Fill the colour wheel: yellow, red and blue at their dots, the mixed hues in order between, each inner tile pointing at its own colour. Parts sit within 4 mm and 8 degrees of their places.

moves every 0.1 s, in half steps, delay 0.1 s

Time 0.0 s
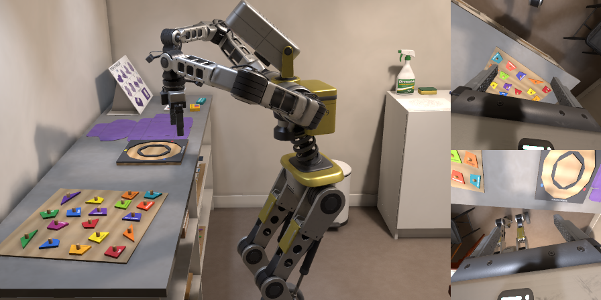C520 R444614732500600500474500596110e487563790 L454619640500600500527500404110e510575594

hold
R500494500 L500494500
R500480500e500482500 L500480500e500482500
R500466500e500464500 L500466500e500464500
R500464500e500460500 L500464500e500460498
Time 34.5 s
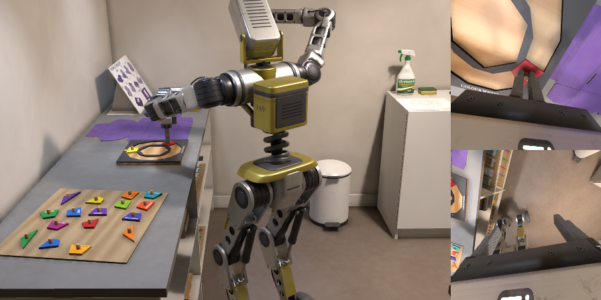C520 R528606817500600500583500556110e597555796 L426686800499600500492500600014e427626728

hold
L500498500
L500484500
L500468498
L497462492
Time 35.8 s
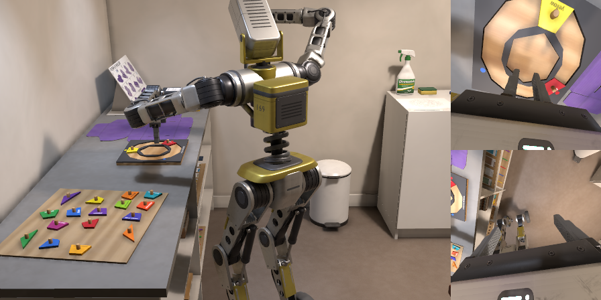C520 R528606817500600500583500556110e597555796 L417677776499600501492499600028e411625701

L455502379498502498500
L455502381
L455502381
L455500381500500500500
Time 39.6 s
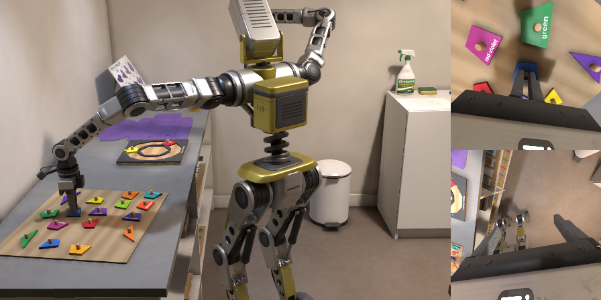C520 R528606817500600500583500556110e597555795 L364688638500600500494500600011e423592631

L503456506500502500500
L507458515500506500500
L517468532500514500500
L527480553500520500500e513488489
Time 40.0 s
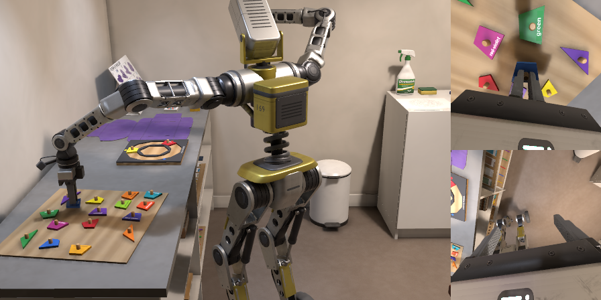C520 R528606817500600500583500556110e597555795 L364679640500600500496500600011e426588629

L537490578500526500500e511494491
L545496597500532500500
L553500605500534498500
L555500607502534498500
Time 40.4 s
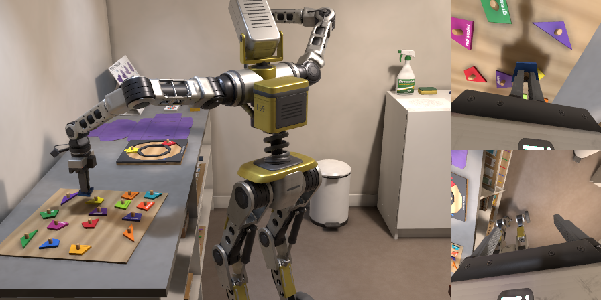C520 R528606817500600500583500556110e597555795 L371676653500600500513500599011e428585627

L555500607502534500500
L556500610500532500500
L554500609500532500500
L554500609500534498500
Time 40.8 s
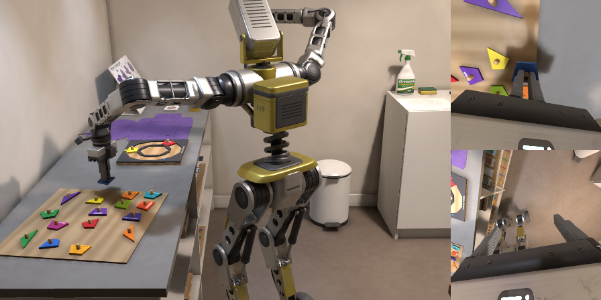C520 R528606817500600500583500556110e597555795 L385676680500600500541500591011e425587630

L554500609500534498500
L554502609500532500500
L554500609502532500500
L554500609502534500500
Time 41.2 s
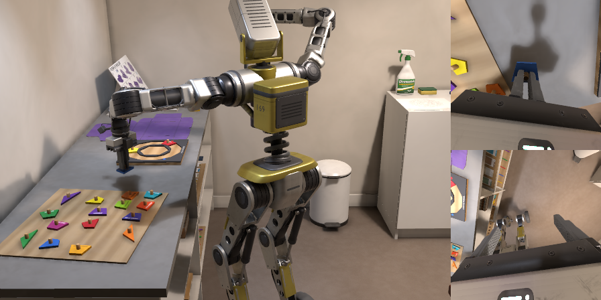C520 R528606817500600500583500556110e597555795 L395676701500600500561500580011e416598639

L554500609500534500500e467570581
L554500609500532500500e471564596
L554500609500532500500e479558602
L555500607500534500500e486550607
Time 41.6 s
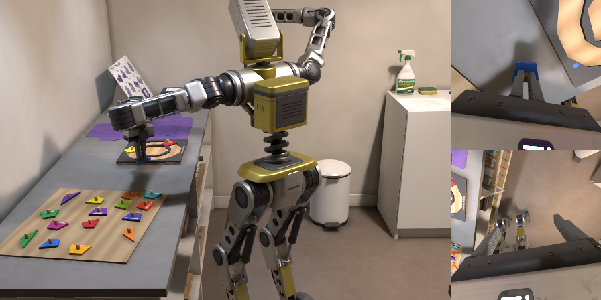C520 R528606817500600500583500556110e597555796 L409676729500600500581500559011e409613657

L551500599502532500500
L542502586502528500500
L534506565500522498500
L524510546500516500500
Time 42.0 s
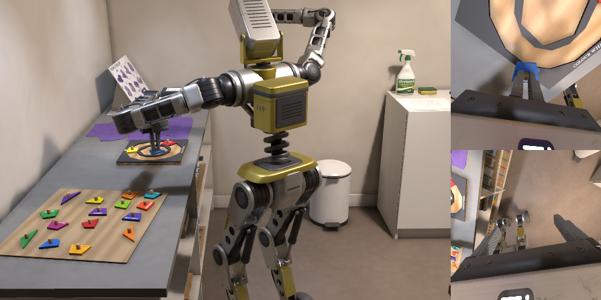C520 R528606817500600500583500556110e597555795 L420676751500600500592500538011e407623680

L514518527502510500500
L505524511
L502526502
L500522500500500500500
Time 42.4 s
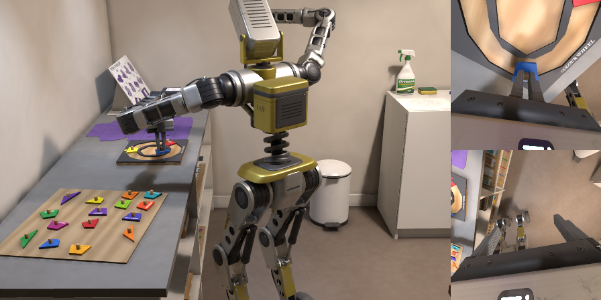C520 R528606817500600500583500556110e597555795 L424679758500600500595500530011e409626687

L500514500
hold
hold
hold
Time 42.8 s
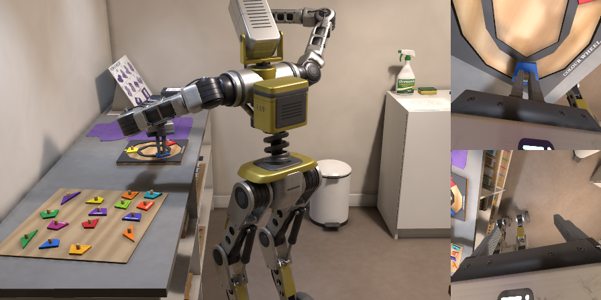C520 R528606817500600500583500556110e597555795 L424683758500600500595500530011e409627687

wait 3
L500502500
L500506500500502500500
L500512498
L500514498
L500512500
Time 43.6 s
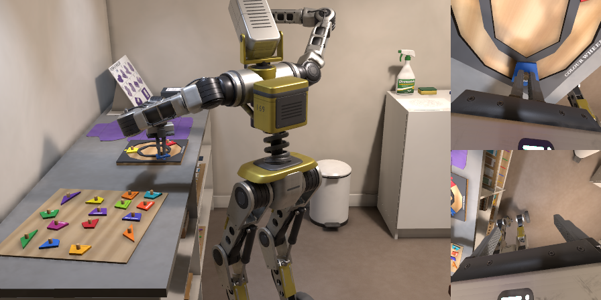C520 R528606817500600500583500556110e597556795 L424685758500600500596500529011e409627687

L500508500
hold
hold
L500502500500500500517
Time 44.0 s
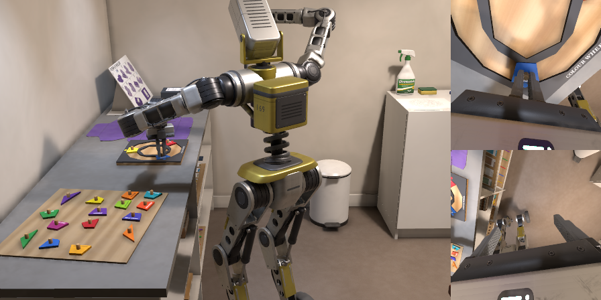C520 R528606817500600500583500556110e597555795 L424686758500600501596500529011e410628687

hold
hold
hold
L500490500
